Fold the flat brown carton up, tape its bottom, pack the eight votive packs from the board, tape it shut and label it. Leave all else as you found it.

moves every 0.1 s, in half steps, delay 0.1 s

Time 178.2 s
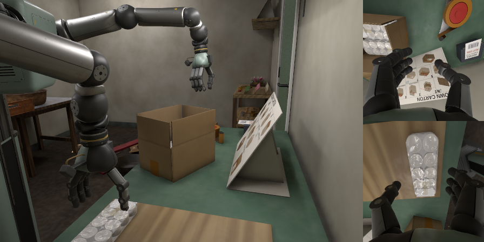C515 R449582375500600500404500528100t500440645i523558647m500558647r477558647e409480321 L522534517510599491570500571048t500534645i523468647m500468647r477468646e437457526

R496526499500502498500t500503500i500499500m500498500r500498500
R496554501500504498500t500506500i500495500m500495500r500495500
R497562504t500510500i500492500m500492500r500491500
R499560504t500510500i500489500m500490500r500489500
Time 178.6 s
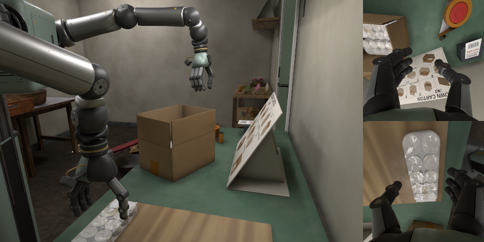C515 R448590375500600500404500529094t500443645i523556647m500555647r477555647e411481322 L522533517510599491570500571048t500534645i523468647m500468647r477468646e437457526

R498546502t500508500i500489500m500489500r500489500
R498528500t500506500i500489500m500489500r500489500e511514508
R496514499t500505500i500496500m500495500r500501500e504510503
Rt500499500i500499500m500499500r500499500e502506502
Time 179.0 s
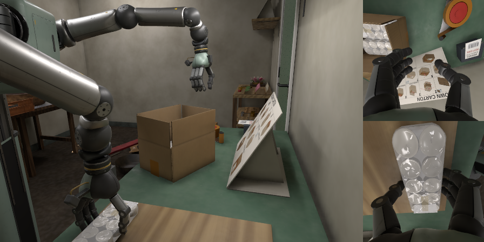C515 R448599375500600500404500529076t500451645i523544647m500544647r477544647e416483324 L522534517510599491570500571048t500534645i523468647m500468647r477468646e437457527

Rt500510500i500495500m500495500r500495500
Rt500521498i500490499m500490499r500487499
Rt500525497i500488499m500488499r500487499
R498498502t500528496i500484498m500483498r500483498
Ri500483498r500483498
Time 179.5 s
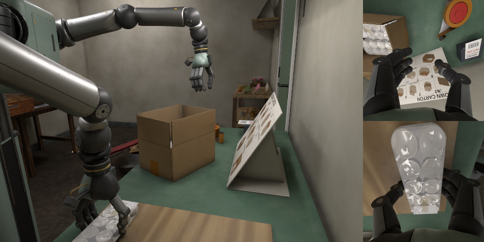C515 R448600375500600500404500529073t500452645i523543647m500543647r477543647e416484324 L522534517510599491570500571048t500534645i523468647m500468647r477468646e438457527

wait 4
R499496504
hold
hold
hold
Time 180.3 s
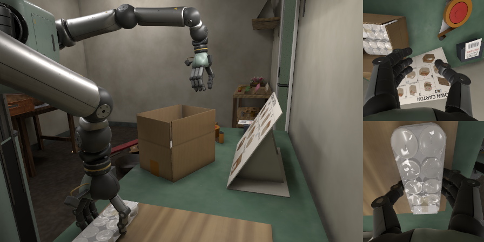C515 R448600375500600500404500529073t500452645i523543647m500543647r477543647e416484324 L522534517510599491570500571048t500534645i523468647m500468647r477468646e437457527

R499458506498500500500
R502418513498502500500
R509402528500504500500
R516396544500506500500
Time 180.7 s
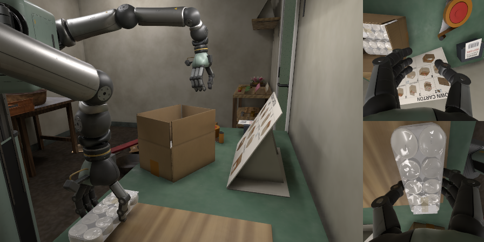C515 R449589377500600500405500530073t500452645i523543647m500543647r477543647e414482323 L522534517510599491570500571048t500534645i523468647m500468647r477468646e437457527

R525396562500508500500
R530398575500510502500e568460538
R533394584500510502500e581436554
R532392586500510500500e575412563
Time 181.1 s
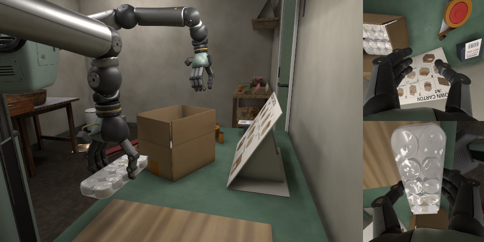C515 R455567390500600500407500536073t500452645i523543647m500543647r477543647e422476327 L522534517510599491570500571048t500534645i523468647m500468647r477468646e437457527

R532396586500512500500e566394572
R532404586500512500500e554392580
R535418592500512500500e550406589
R540436601500514500500e553430596
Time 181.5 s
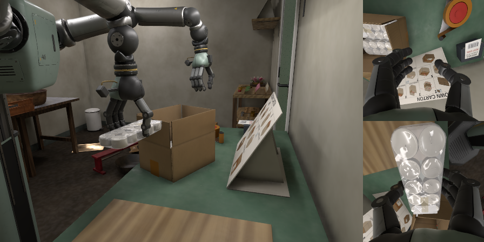C515 R463546409500600499410501544073t500452645i523543647m500543647r477543647e436455341 L522534517510599491570500571048t500534645i523468647m500468647r477468646e437457527

R546460611502514500500e557458605
R548480619502516500500e560476613
R550492624500516500500e556488621
R549496626500516500500e549498628
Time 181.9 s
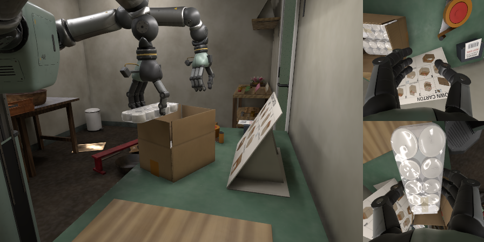C515 R473539433500600499416500555073t500452645i523543647m500543647r477543647e448444364 L522534517510599491570500571048t500534645i523468647m500468647r477468646e437457527

R547498625500516498500e539506626
R549498628502516498500e530510630
R549498626502518498500
R547500617500516498500
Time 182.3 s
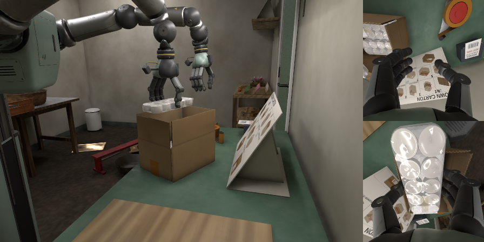C515 R485539460499600499424500565073t500452645i523543647m500543647r477543647e457444392 L522534517510599491570500571048t500534645i523468647m500468647r477468646e437457527

R527500572500510498500
hold
R499496496
hold
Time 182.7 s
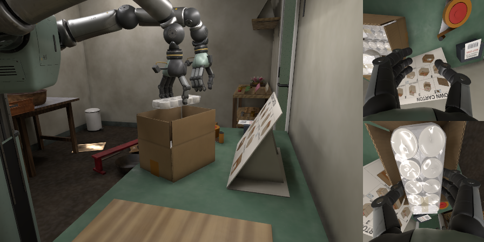C515 R490539474499600499428500570073t500452645i523543647m500543647r477543647e458446410 L522534518510599490570500571048t500534645i523468647m500468647r477468646e437457527

R497502495504500501500
R493532503514500513500
R488566510522500523500
R486584511524500525500
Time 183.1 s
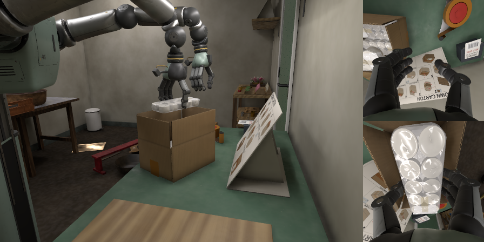C515 R489544474493600506428491569073t500452645i523543647m500543647r477543647e459449407 L522534518510599491570500571048t500534645i523468647m500468647r477468646e437457527

R486588511521500520500
R484584511514500513500e513564498
R482580511509500508500e509556508
R484568511e506546513
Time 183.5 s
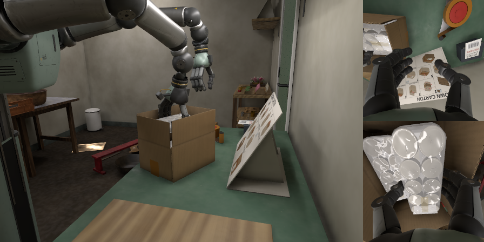C515 R486564477479596519431472567073t500452645i523543647m500543647r477543647e464465403 L522534517510599491570500571048t500534645i523468647m500468647r477468646e437457527

R488560508
R495532503
R496508499
hold
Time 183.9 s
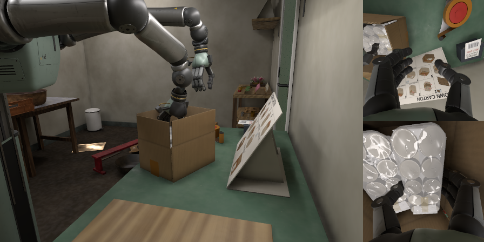C515 R485574479479596520431471567073t500452645i523543647m500543647r477543647e464473405 L522534517510599491570500571048t500534645i523468647m500468647r477468646e437456527

hold
R498498500t500521498i500488499m500488499r500487499
R500496498t500507500i500496500m500496500r500496500
R500488498t500499500i500501500m500501500r500501500
R501476496
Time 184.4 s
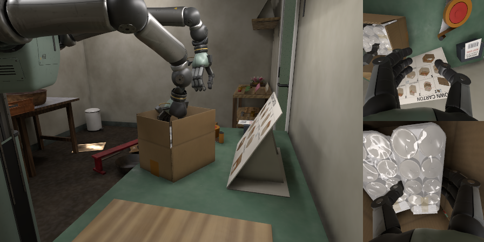C515 R485574478479596520431471567074t500451645i523543647m500543647r477543647e464473405 L522534517510599491570500571048t500534645i523468647m500468647r477468646e437456527

R501448494i500501500m500501500r500501500
R503422493t500501500i500501500m500501500r500501500
R504402489500496500500t500497500i500506500m500506500r500506500 L492498498
R501396484500492498500t500493500i500509500m500509500r500509500 L490500498
